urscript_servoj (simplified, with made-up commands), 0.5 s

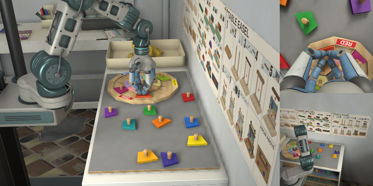R joints 50 -83 21 109 3 52 -87, 475 61 49, -1 -5 -100, -47 88 -4, 8, tips 0 -13 157, 12 0 157, 0 13 156, -14 0 157. Torso joints 522. Base. Camera 490 -1137 655, -2 89 -46, 100 1 -3
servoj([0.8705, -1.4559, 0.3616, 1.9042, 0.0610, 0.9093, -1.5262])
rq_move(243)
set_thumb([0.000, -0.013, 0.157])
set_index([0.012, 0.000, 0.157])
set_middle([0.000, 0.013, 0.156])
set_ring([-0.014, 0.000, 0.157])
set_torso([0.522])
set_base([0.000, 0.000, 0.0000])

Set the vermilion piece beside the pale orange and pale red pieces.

servoj([0.9122, -1.4416, 0.3577, 1.9231, -0.0211, 0.8596, -1.5193])
rq_move(255)
set_thumb([0.000, -0.001, 0.150])
set_index([-0.009, 0.000, 0.144])
set_middle([0.000, -0.005, 0.146])
set_ring([0.006, 0.000, 0.145])
